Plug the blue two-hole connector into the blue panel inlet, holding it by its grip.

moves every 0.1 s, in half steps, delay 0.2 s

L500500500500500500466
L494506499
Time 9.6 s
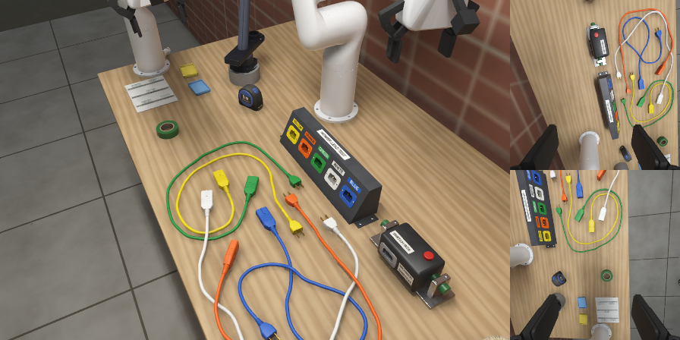C543 R444605473512599494407509464089e402552577 L565601425495600492403494477089e538554531

L483514497500498500500
L463530493
L443546486501496498500
L429560483501494498500
L423566482499494497500
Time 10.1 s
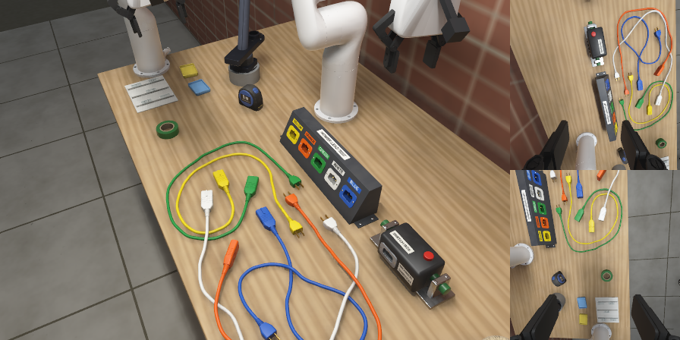C543 R444605473512599494407509464089e402552577 L559606423496600492403494476058e537554531

L423568482499494497500
L420570482499494497500
L423570482500494500500
L420570482498494499500
L425572483501494498500
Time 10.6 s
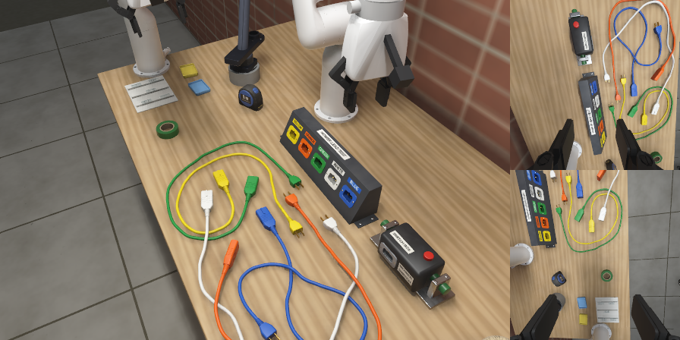C543 R444605473512599494407509464089e402552577 L538625418498600493405496470055e537554530

L425572483499494497500
L427576484499494497500
L427572484498494499500
L427576484498494499500
L429578483498494499500
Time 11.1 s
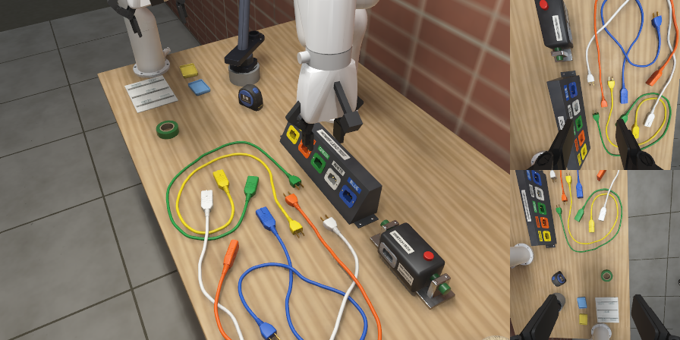C543 R444605473512599494407509464089e402552577 L521641415500600493406498466055e538553521

L429580483498494499500
L435580484500494500500
L440582484500494500500
L446582486498494499500
L456576489498494499500
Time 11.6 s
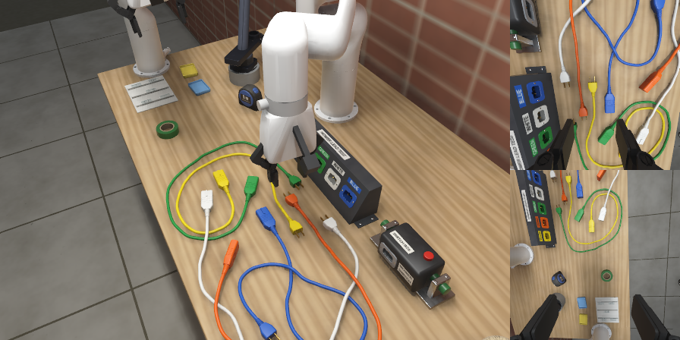C543 R444605473512599494407509464089e402552577 L505660411501600494408499461055e542553502

L467570493499496497500
L481556494499496497500
L491540495e510514462
L497524498
hold
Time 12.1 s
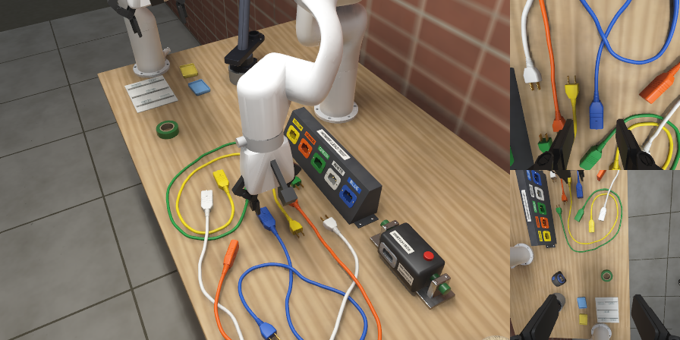C543 R444605473512599494407509464089e402552577 L497676409503600494410500457055e545558486

hold
hold
L503500499
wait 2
L500516500
L500530500
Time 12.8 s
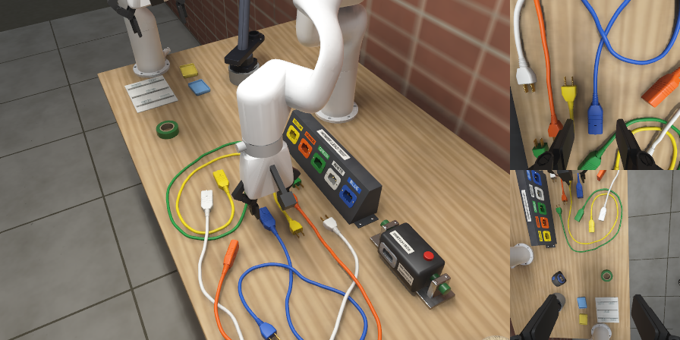C543 R444605473512599494407510464089e402552577 L498677409503600494410500457055e545558485

L500546500
L499546497
L501544498
L501536498
L501520498
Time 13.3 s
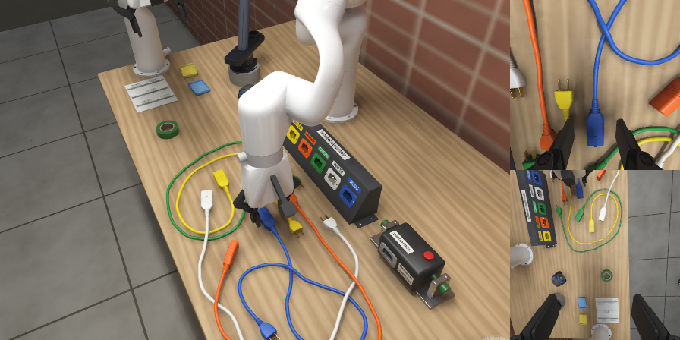C543 R444605473512599494407509464089e402552577 L498687409503600494410500457055e545562478

hold
hold
hold
L500500500500500500460
L500500500500500500460
L500500500500500500460
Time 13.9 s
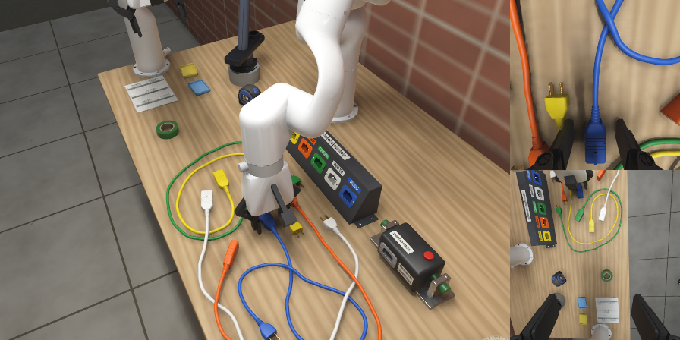C543 R444605473512599494407510464089e402552577 L498689409503600494410500457055e545563476

hold
L500500500500500500460
L500500500500500500460
L500500500500500500466
hold
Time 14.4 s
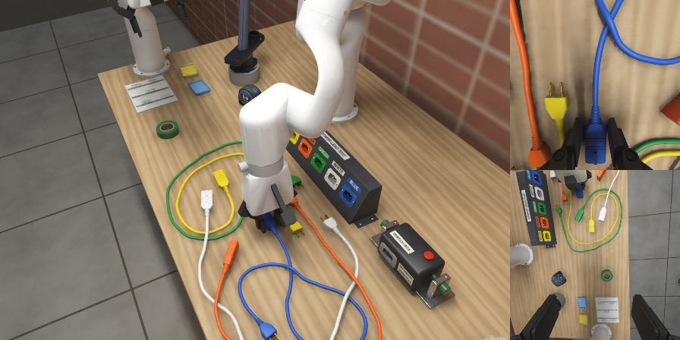C543 R444605473512599494407510464089e402552577 L498689409503600494410500457028e545563476

hold
hold
hold
hold
L500496500499502502500
L501490498497506501500
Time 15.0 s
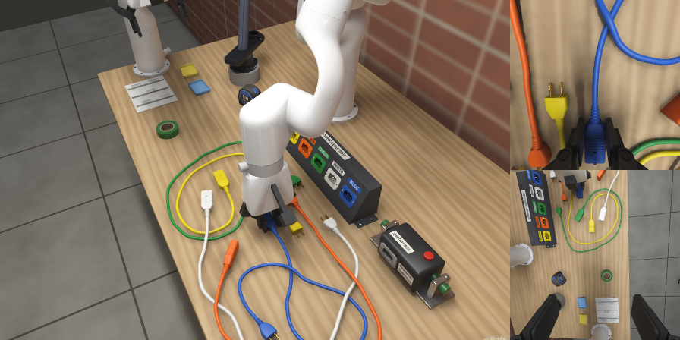C543 R444605473512599494407510464089e402552577 L498689409503600494410500457027e545563476

L504480498495516502500
L505472498492528502500
L512468500489536503500
L513468501488538505500
L516470500488540505500
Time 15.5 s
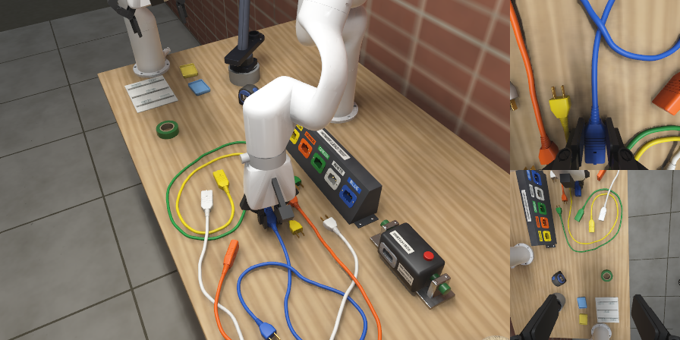C543 R444605473512599494407510464089e402552577 L499684408500599488404497473027e546560481

L521472500488540505500
L525474500488540505500
L527476501488540505500
L527478501488542505500
L529482502488542505500e506490533
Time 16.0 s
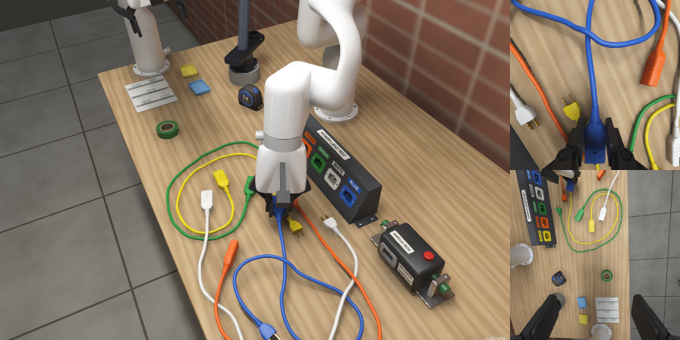C543 R444605473512599494407510464089e402552577 L504677409491598480401492507027e548555491

L529484502488540505500
L531486502488540505500
L524488502488536505500
L525490500490530501500
L523494504492528502500e449496529
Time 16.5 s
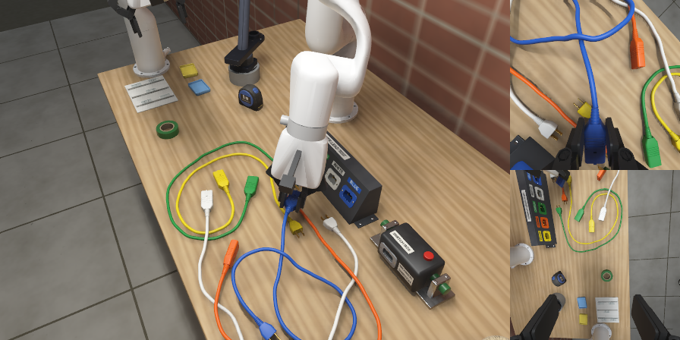C543 R444605473512599494407510464089e402552577 L511673409479594475410491542027e548553499

L526492503492532502500e440498528
L525492505488538505500e451500525
L530490503486540504500
L531492506488540505500
L533494507488540505500
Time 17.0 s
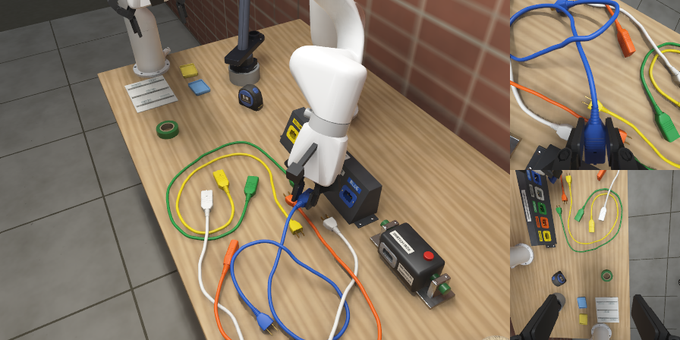C543 R444605473512599494407510464089e402552577 L518672410470592474424493564027e538553505

L533498507488542505500
L532502509488540505500
L529504510491536504500
L525506509492526502500
L521506507495518502500
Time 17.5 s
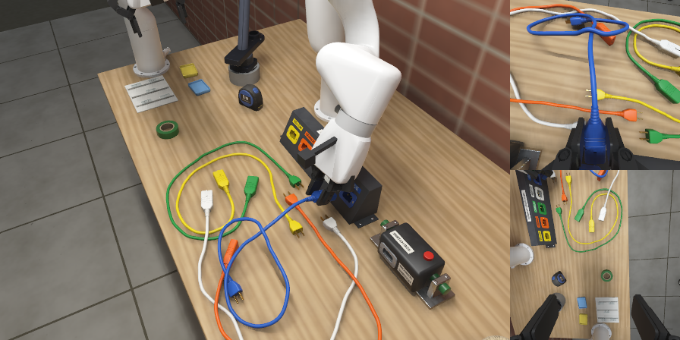C543 R444605473512599494407510464089e402552577 L525672412459588477449498586027e540553505

L517506507
L513506505499504502500
hold
hold
hold
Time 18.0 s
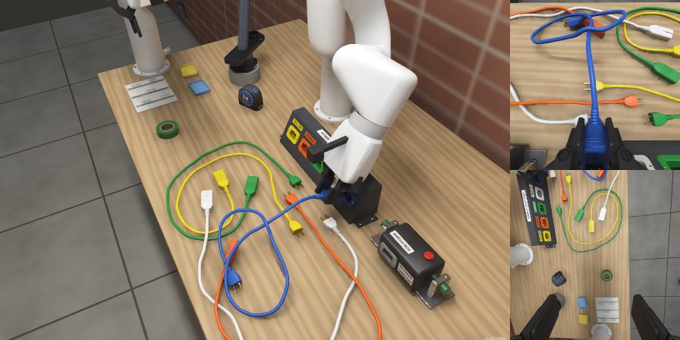C543 R444605473512599494407510464089e402552577 L529673413456587479456500590027e542553504

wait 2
L505504503
L512508507
L516510509
L515508506
L511506504
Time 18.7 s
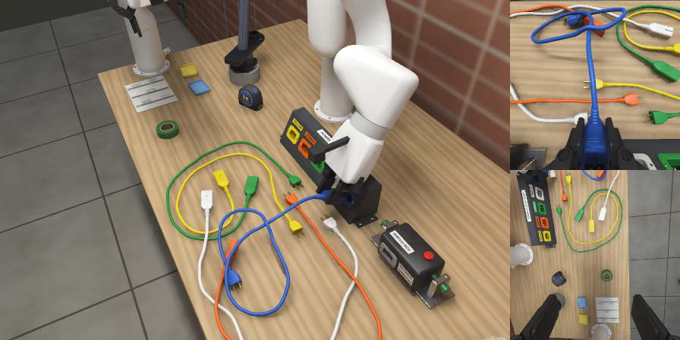C543 R444605473512599494407510464089e402552577 L530674414456587479456500590027e543553504

L511504504
L510502503
L510504503
L509504505
hold
